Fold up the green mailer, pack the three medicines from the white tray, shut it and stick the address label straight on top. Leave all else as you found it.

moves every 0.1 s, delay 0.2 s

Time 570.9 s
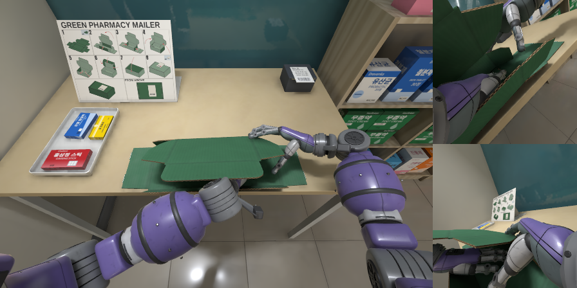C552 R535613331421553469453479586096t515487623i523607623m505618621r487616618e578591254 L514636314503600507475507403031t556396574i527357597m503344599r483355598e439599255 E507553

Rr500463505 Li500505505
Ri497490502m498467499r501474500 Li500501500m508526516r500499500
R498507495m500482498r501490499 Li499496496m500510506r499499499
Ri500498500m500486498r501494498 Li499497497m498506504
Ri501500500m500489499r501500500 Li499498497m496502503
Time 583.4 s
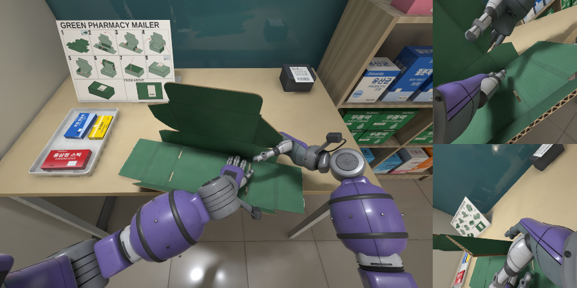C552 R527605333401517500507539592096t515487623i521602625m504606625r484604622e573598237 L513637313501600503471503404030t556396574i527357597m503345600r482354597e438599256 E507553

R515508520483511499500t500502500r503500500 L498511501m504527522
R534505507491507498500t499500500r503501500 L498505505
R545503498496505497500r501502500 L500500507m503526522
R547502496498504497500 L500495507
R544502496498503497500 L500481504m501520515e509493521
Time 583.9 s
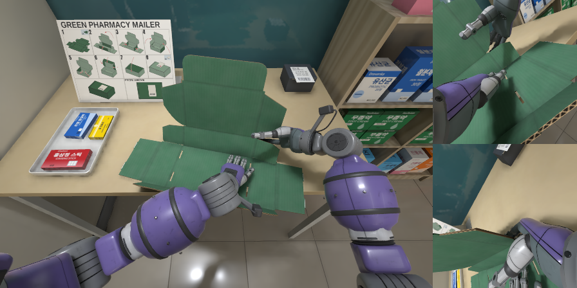C552 R533607344403518516524567570096t516489623i521602625m504606625r487606622e574596245 L514635314501600502471502404028t556396574i527357597m506350605r482354597e439599257 E507553

R540501495499504496500 L497466501m500518512
R522493488504505490500 L487460499495502502500m499508505
R504484479509507484500 L475464499498504500500m498485489
R491478475512508481500 L462471499500506499500m498478484
R490479477512507482500 L454477499502508499500m498482486
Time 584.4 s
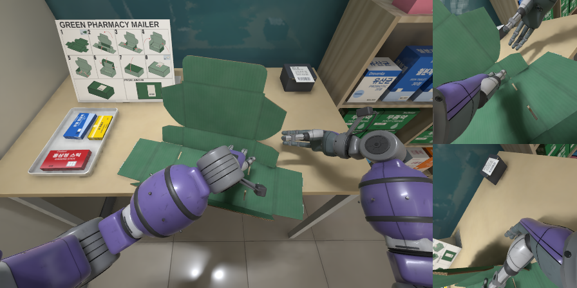C553 R553607341406527523535565568096t515488623i521602625m504606625r487607622e583593239 L511622315498600494470493405016t556396574i527357597m507373623r482354597e440596264 E507553

R494487486508504489500 L452480499503508499500m499491492
L452481499502508499500m500495494
R499501500500500499500 L452481500502508499500
L451480500503508499500m500498497e444467485
L451480499503507499500
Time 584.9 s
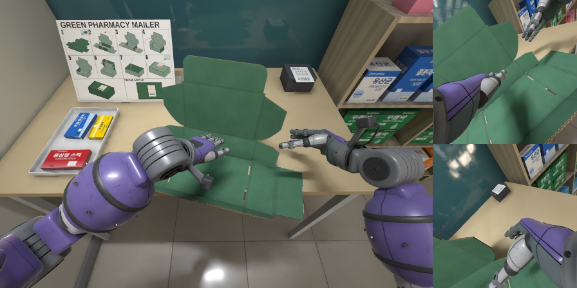C553 R551599333418543537555542572096t515488623i521602625m504606625r487607622e583595226 L492610315499600498459498409028t556396574i527357597m504350606r482354597e418589262 E507553

L454481499503507499500m500499499
L472489499501505499500
L490496500
R501501500
hold
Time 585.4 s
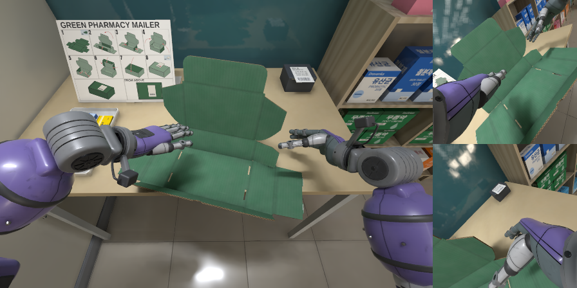C553 R550599333418544537555542572096t515488623i521602625m504606625r487607622e583595227 L467599315502600503446504416030t556396574i527357597m504346602r482354597e393571253 E507553

hold
hold
L500501499
hold
hold
hold
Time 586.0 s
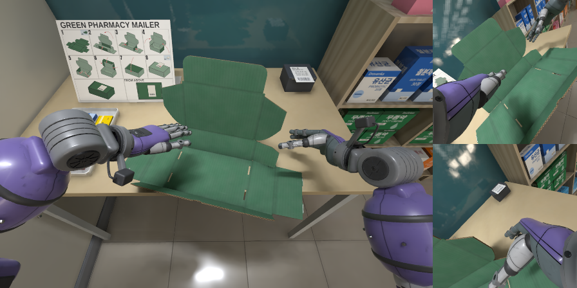C553 R550599333418544537555542572096t515488623i521602625m504606625r487607622e583595227 L467599314502600502446503416030t556396574i527357597m504346602r482354597e392571253 E507553

Lt503502501i499501502r500499498
Lt518519511i498509510m500507506r500500499
Lt521547530i496521519m500519516r501507507
Lt499574543i496529522m500533520r503522517
Lt456589539i496527516m499532515r504527518
Lt442569520m499527507r504527513
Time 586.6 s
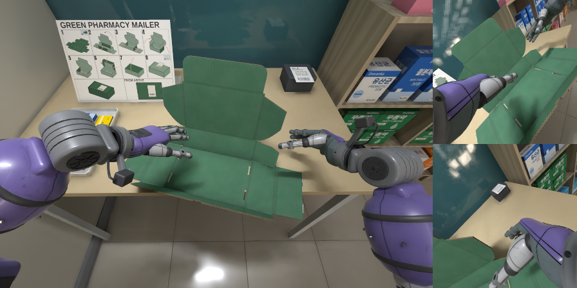C553 R550600333418544537555542572096t515488623i521602625m504606625r487607622e583595227 L467599314502600502446503416039t573415587i525366608m504355610r483358602e392571253 E507553

Lt460540503i499508503r502516506
Lt484518497r501508502
Lt492507498
hold
hold
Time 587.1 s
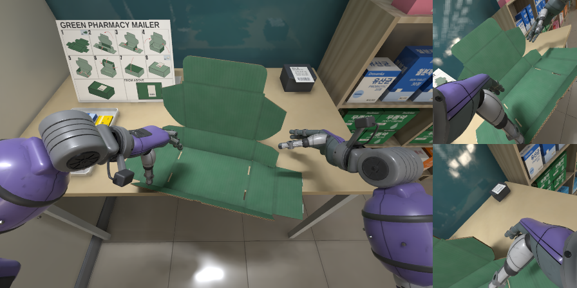C553 R550600333418544537555542572096t515488623i521602625m504606625r487607622e583595227 L467599314502600502446503416096t520511624i521394624m504393625r488393621e392571253 E507553

R486501490500494487500t500505501i500497500m500494500r500494500 L522512508504497498500t498493501i500511501m500507500r500506500
R472502480499488474500t500510501i500491500m500489500r500489500 L541522515506495496500t499488501i500516501m500512500r500511500
R464502474499485467500t500512501i500492499m500488500r500489500 L536518512505496497500t500487501i500515501m500513500r500512500
R464503474499484467500t500513500i500494498m500488500r500489500 Lt500490500i500513500m500513500r500512500
R464503474499484468500t500512500i500493499m500488500r500489500 L501501500i500513500m500513500r500512500
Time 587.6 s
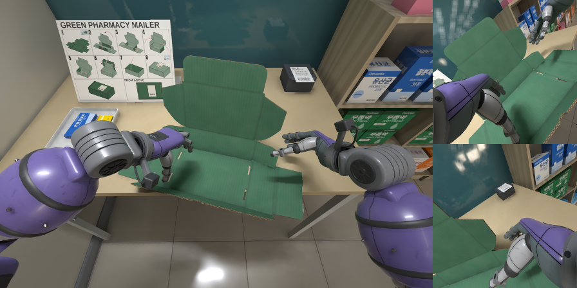C553 R543601327427562528556530578085t515496624i521594627m504598625r487598622e584595227 L477605318505600507450509414084t515504624i521408625m504403625r488402621e400579254 E507553

R464503474499485468500t500512500i500488500m500488500r500489500 Li500512500m500512500r500512500
R463504474499485468500t500512500i500487500m500488500r500489500 Lt500498498i500511500m500512500r500512500
R462505473499484467500t500511500i500487500m500488500r500488500 Lt500492500i500505500m500511500r500512500
R462505473499484467500t500509500i500495500m500495500r500489500 Lt500487500i500503500m500504500r500505500
R465505474499486469500t500502500i500495500m500495500r500494500 Lt500487500m500504500r500505500
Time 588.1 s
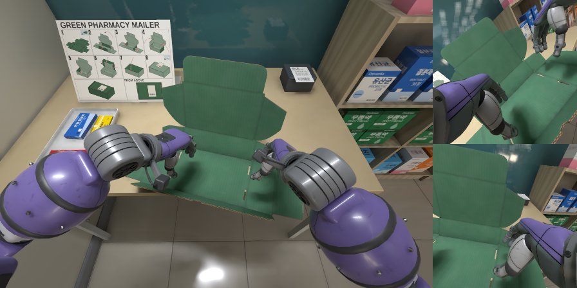C553 R526604313469594513541501591049t515515625i521579625m504579625r487581622e581595237 L478606319505599509451510414055t515495624i521427625m504423625r488421622e403582255 E507553

R478504484499491481500t500502500i500497500r500497500 Lt500493500i500499500m500499500
R492502493t500502499i500498500m500499500 Lt501493499i500506499m500504499
R499501499499499499500t501513498i500494499m500497499 L501500500t500499500i500501500m500502500
Rt500502500i500499500m500499500 Lt500497500i500501500m500500501
Rt500507499i500495500m500497500 Lt501486498i500506499m500503500
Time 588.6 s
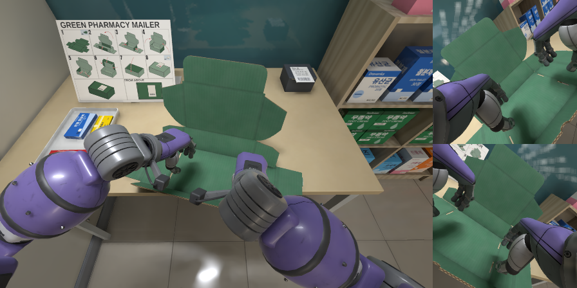C553 R516606304502599510524489597035t515522624i521572625m504572625r487572622e570596248 L478606319505599509451510414035t515480624i521431625m504428624r488428622e403582255 E507553

R500500500t499495501i500502501m500501501 Lt500499500i500499500m501500500
Rm500501500 Lt500502501
Ri500503500 Lm500499500 B496499504
B484497515
B468494528
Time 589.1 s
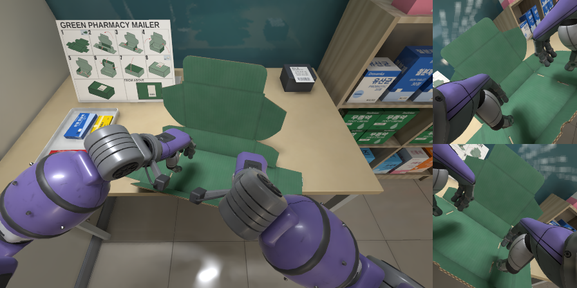C553 R516606304502599510524490597032t515524624i521570626m504571625r487572622e570596248 L478606319505599509451510414032t515477624i521430625m504429625r488428622e403582255 E507553

B457492538
B454492540
B461493535
B477496520
hold
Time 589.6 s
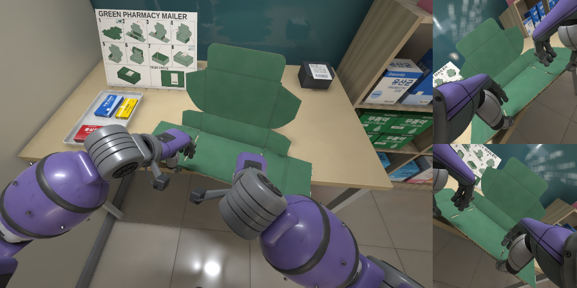C552 R516606304502599510524490597033t515523624i521571625m504571625r487572622e570596248 L478605319505599509451510414033t515478625i521429625m504429625r488428622e403582255 E507553

hold
hold
hold
hold
hold
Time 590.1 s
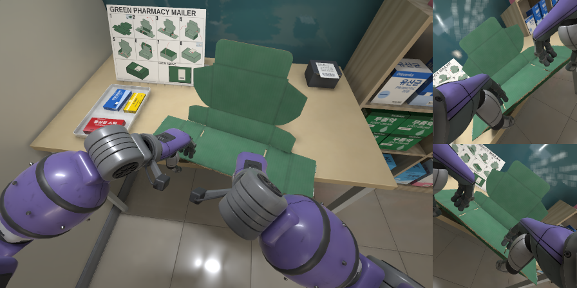C553 R516606304502599510524490597033t515523624i521571625m504571625r487572622e570596247 L478606319505600509451510414033t515478625i521429625m504429625r488428622e403582254 E507553

hold
R503513507 L503513508
R506524513 L506525515
R507527514 L507528516
R505521512 L505521513
